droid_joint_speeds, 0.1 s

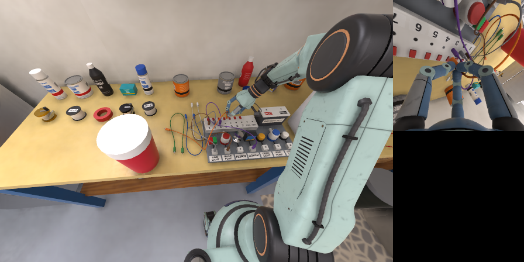R joints 16 28 99 -141 -64 51, 495 -3 130, 2 56 -83, -2 83 56, 4, tips 0 -16 147, 9 -1 142, -6 0 142. Torso joints 317. Base. Head -5 55. Camera 41 204 639, 57 -5 -82, -9 -100 0

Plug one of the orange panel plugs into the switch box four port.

[0.01, 0.14, -0.08, -0.01, -0.08, -0.01, 0.97, 0.000, 0.000, 0.000, 0.000, 0.000, 0.000, 0.000, 0.000, 0.000, 0.000, 0.000, 0.000, 0.00, 0.00, 0.00]
